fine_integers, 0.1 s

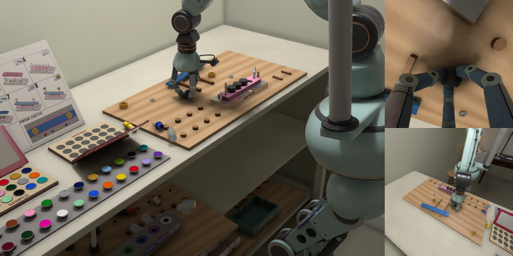R 479 110 33, 0 0 -100, -1 100 0, 22, tips 0 -16 147, 19 10 147, -17 9 148. Base. Camera -527 1275 779, 56 -66 -50, -77 -64 -1
47909,11016,3264,-190,31372,-14,2222,0,-1642,14676,1944,1016,14738,-1666,908,14798,0,0,0

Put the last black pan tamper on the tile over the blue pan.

47897,10987,3213,-191,31377,-21,1973,0,-1142,14676,1951,1170,14688,-1637,959,14640,2,-3,-1
